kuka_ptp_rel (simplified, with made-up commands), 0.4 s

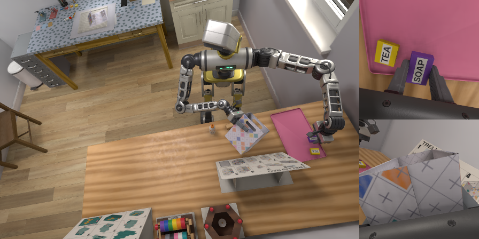R joints 44 15 -68 116 -20 -45 19, 461 123 157, 75 66 6, 46 -58 67, 80. L joints 109 64 -116 71 -79 84 -79, 479 481 54, 0 0 -100, -99 -12 0, 33. Torso joints 337. Base. Camera 894 -71 1178, -42 -17 -89, -7 98 -16

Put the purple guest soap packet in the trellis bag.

R: GRIP(78.1)
L: PTP_REL {A1 7.76, A2 2.64, A3 5.64, A4 7.84, A5 3.67, A6 6.67, A7 13.95}
L: GRIP(31.1)
